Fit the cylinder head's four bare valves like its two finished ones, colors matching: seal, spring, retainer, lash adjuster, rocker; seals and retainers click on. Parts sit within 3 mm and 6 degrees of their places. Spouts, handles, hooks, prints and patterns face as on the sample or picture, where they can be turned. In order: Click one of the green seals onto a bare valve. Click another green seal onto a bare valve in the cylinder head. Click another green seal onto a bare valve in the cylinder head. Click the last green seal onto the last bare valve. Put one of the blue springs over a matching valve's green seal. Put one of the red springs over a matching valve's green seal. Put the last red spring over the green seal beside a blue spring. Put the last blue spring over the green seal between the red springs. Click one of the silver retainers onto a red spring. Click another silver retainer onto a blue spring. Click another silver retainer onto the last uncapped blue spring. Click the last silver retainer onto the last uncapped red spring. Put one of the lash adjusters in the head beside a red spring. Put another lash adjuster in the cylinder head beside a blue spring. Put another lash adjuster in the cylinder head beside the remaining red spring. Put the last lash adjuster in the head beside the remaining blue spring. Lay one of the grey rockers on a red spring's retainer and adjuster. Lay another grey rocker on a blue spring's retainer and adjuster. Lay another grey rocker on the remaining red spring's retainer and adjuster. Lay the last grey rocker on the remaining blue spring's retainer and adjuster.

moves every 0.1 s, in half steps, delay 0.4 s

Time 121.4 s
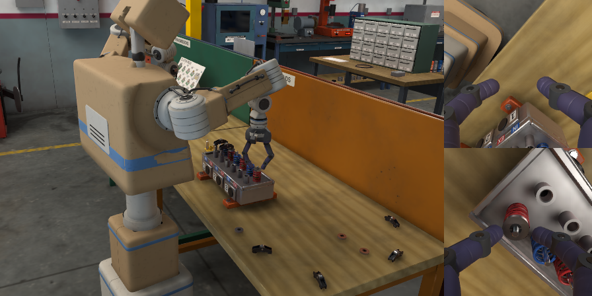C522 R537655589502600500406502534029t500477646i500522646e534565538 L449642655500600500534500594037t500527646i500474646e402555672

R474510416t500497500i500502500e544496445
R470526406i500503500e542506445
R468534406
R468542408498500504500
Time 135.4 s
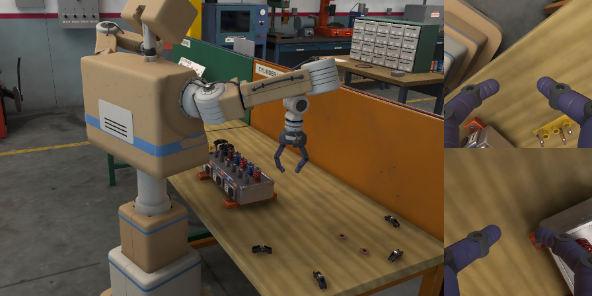C522 R567651567501600501400501508033t500475646i500524647e568560516 L433642679500600500516500599037t500527646i500474646e383556687

R566530418
R565532420
R563534420498500500500
R563538422e497532480
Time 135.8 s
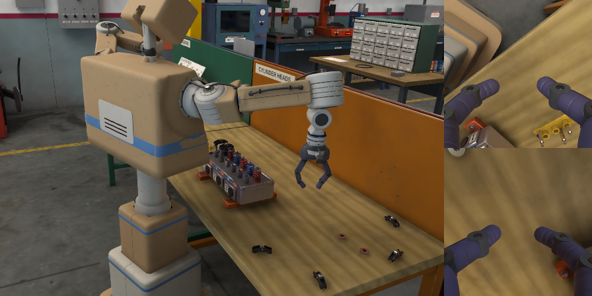C522 R582657549500600501400500508033t500475646i500524647e567567501 L433642679500600500516500599037t500527646i500474646e383556687

R563542424e501534490
R563546422e504534498
R561548426e507536513
R557548434e510538525
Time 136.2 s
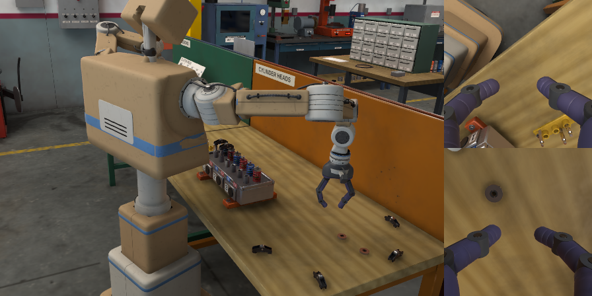C522 R597665532499600501400499508033t500475646i500524647e565573494 L433642679500600500516500599037t500527646i500474646e383556687

R548546445
R533534462
R515514483
hold
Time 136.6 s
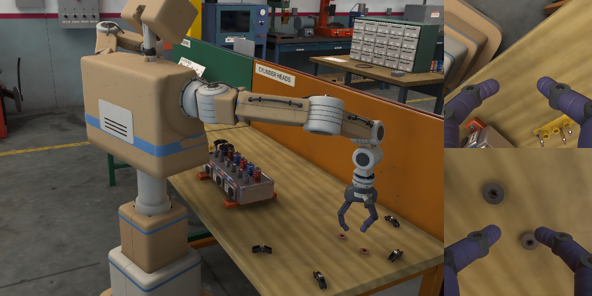C522 R610676515499600501400499508033t500475646i500524647e566581496 L434642679500600500516500599037t500527646i500474646e383556687

hold
hold
hold
R496496504
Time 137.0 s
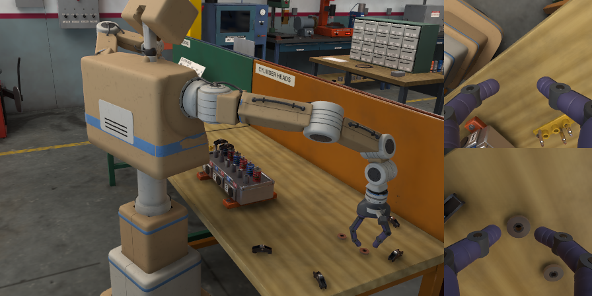C522 R615681510500600500400500508033t500475646i500524647e567584499 L434642679500600500516500599037t500527646i500474646e383556687

R496496506
R496496506
hold
hold
hold
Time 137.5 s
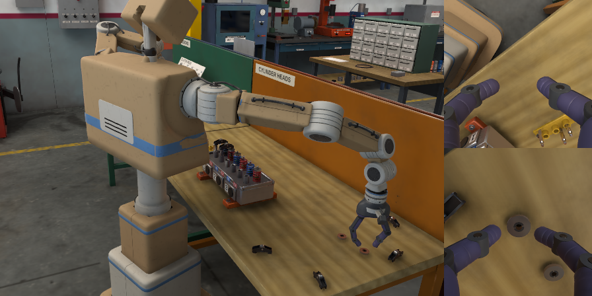C522 R615681510500600500400500508033t500475646i500524647e567584499 L434642679500600500516500599037t500527646i500474646e383556687

R494506502
R494516504498498500500i500499500
R496522504t500503499i500494498
R496522502t500503500i500497500
